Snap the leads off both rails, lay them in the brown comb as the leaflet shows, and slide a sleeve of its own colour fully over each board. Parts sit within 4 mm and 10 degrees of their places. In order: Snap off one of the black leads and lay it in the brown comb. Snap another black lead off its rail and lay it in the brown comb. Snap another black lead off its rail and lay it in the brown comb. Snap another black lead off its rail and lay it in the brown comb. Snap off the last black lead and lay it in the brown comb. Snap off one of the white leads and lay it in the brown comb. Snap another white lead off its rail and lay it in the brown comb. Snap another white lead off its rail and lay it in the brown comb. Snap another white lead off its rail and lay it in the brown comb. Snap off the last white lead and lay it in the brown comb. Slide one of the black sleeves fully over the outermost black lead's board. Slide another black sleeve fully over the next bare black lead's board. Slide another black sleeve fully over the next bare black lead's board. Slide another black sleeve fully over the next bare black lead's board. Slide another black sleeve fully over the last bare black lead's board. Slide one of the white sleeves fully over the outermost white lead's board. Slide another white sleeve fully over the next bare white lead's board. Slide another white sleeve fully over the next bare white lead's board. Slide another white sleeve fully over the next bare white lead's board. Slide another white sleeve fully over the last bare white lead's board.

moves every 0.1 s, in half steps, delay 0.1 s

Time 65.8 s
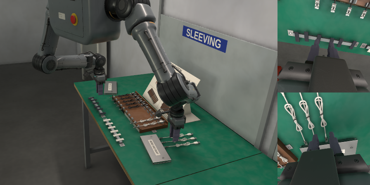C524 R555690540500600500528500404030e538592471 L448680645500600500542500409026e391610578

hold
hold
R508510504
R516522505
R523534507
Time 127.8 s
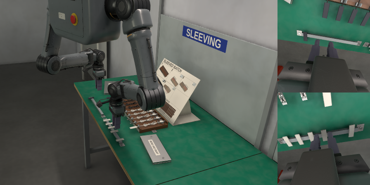C524 R480693566500600500542500409024e521610492 L446676651500600500542500409023e396610576

R485532494
R490524497
R497516499
hold
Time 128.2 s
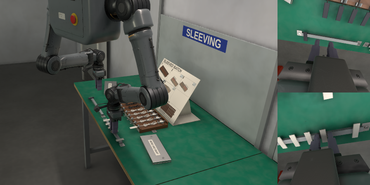C524 R478698565500600500542500409024e523610495 L446676651500600500542500409023e396610576

R500502500
hold
R500502500500500500477
hold
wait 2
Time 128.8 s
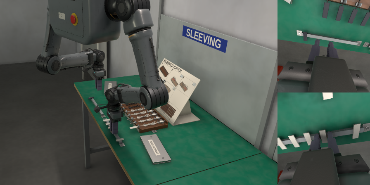C524 R478698565500600500542500409016e523610495 L446676651500600500542500409023e396610576

hold
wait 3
R503488501
R507476508
R523478530
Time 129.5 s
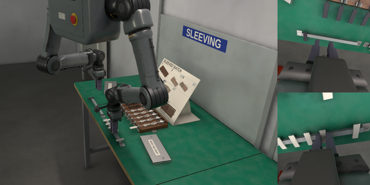C524 R479697565500600500542500409016e522610494 L446676651500600500542500409023e397610576

R540488550
R547496550e477512520 L501498502
R542500536e486508522
R538502525e493504515
